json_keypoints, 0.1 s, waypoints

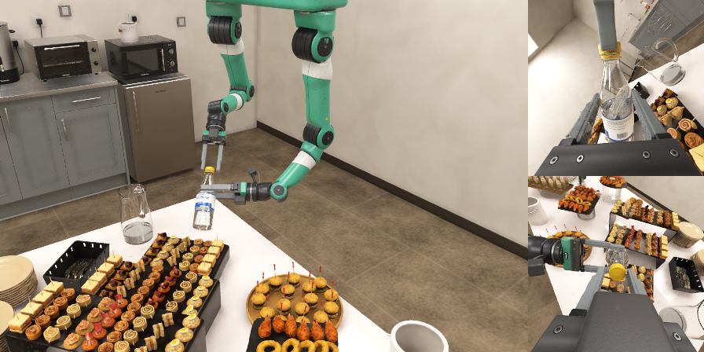R 222 -42 337, 61 51 -61, 67 -74 4, 41. L 279 -1 281, 67 -75 -2, -46 -39 -79, 57. Base. Camera 1088 1044 994, -65 -62 -45, -69 72 1
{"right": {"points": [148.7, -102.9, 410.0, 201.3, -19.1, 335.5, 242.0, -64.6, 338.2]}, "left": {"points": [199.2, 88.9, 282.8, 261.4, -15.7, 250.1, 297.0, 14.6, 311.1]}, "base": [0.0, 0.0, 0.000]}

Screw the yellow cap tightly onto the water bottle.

{"right": {"points": [148.3, -103.3, 410.1, 214.2, -34.4, 336.4, 228.3, -50.0, 337.3]}, "left": {"points": [200.4, 89.4, 284.8, 262.7, -14.6, 253.3, 296.6, 13.4, 310.4]}}
